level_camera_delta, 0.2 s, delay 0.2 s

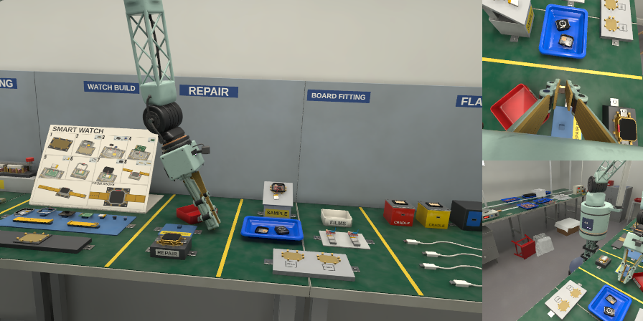R -74 399 957, 44 90 -5, -12 0 -99, 16. Base. Camera 432, 1 22 98, 100 -4 0

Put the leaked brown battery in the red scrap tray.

R482462532500499500494 B500500500
